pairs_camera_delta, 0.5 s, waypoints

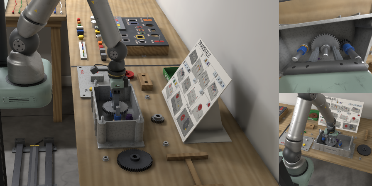R -95 41 1852, -5 89 46, -13 -46 88, 45. Camera 957, 6 -89 -46

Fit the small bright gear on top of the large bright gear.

position x=+1 y=-18 z=-9 rotation rx=+0.0 ry=-0.4 rz=-0.2
